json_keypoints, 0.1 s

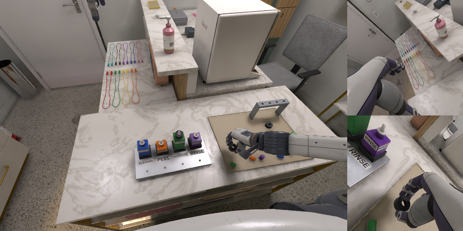R 390 -346 64, 0 -1 -100, 97 22 0, 27, tips 15 25 125, 24 67 125, 6 67 126, -10 41 61, -21 40 56. L 620 80 560, 0 0 -100, -100 0 0, 96, tips 15 12 123, 21 -106 124, 4 -106 125, -13 -107 122, -28 -104 102. Base. Camera 125 -16 688, 62 -13 -77, -20 -98 0
{"right": {"points": [390.3, -345.6, 183.6, 367.5, -351.5, 63.6, 413.1, -341.0, 63.6], "thumb": [15.0, 25.3, 124.6], "index": [23.6, 67.1, 125.4], "middle": [6.3, 67.1, 125.5], "ring": [-9.9, 40.7, 61.4], "little": [-20.9, 40.2, 55.9]}, "left": {"points": [620.2, 80.3, 679.5, 562.1, 80.3, 559.5, 678.1, 80.3, 559.5], "thumb": [15.1, 12.0, 123.1], "index": [21.1, -105.7, 124.2], "middle": [4.0, -106.2, 125.3], "ring": [-12.5, -106.9, 121.5], "little": [-28.1, -104.4, 102.2]}, "base": [0.0, 0.0, 0.000]}

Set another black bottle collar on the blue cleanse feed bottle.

{"right": {"points": [392.9, -332.9, 230.6, 378.2, -339.5, 110.6, 407.7, -327.6, 110.6], "thumb": [16.0, 39.3, 120.6], "index": [22.7, 61.6, 123.4], "middle": [6.3, 59.1, 122.5], "ring": [-9.9, 40.7, 58.4], "little": [-21.1, 40.2, 54.4]}, "left": {"points": [619.7, 80.6, 679.8, 561.7, 80.5, 559.7, 677.7, 80.6, 559.8]}, "base": [0.0, -0.1, 0.000]}
